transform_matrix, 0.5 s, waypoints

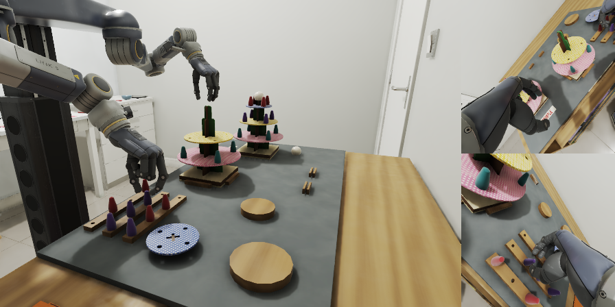R 417 -134 63, 5 -17 -99, 97 26 0, 23, tips 15 28 124, 24 66 125, 6 66 125, -10 40 66, -22 39 59. L 335 308 220, 0 0 -100, -94 33 0, 52, tips 15 -13 125, 23 -80 126, 6 -81 126, -10 -40 66, -21 -39 60. Base. Camera 822 -595 326, -38 88 -30, 92 39 0
right matrix: -0.258 0.965 0.046 0.417 0.951 0.262 -0.165 -0.134 -0.172 0.002 -0.985 0.063; gripper: 0.023; thumb: 0.015 0.028 0.124; index: 0.024 0.066 0.125; middle: 0.006 0.066 0.125; ring: -0.010 0.040 0.066; little: -0.022 0.039 0.059
left matrix: -0.332 -0.943 -0.002 0.335 -0.943 0.332 0.000 0.308 0.000 0.002 -1.000 0.220; gripper: 0.052; thumb: 0.015 -0.013 0.125; index: 0.023 -0.080 0.126; middle: 0.006 -0.081 0.126; ring: -0.010 -0.040 0.066; little: -0.021 -0.039 0.060
base: 0.000 0.000 0.000

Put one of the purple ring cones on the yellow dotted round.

right matrix: -0.257 0.965 0.047 0.417 0.951 0.261 -0.165 -0.134 -0.172 0.002 -0.985 0.042; gripper: 0.007; thumb: 0.015 0.036 0.124; index: 0.024 0.057 0.125; middle: 0.006 0.057 0.125; ring: -0.010 0.040 0.065; little: -0.021 0.039 0.059
left matrix: -0.332 -0.943 -0.002 0.334 -0.943 0.332 0.000 0.308 0.001 0.002 -1.000 0.220; thumb: 0.015 -0.014 0.125; index: 0.023 -0.081 0.126; ring: -0.010 -0.040 0.067
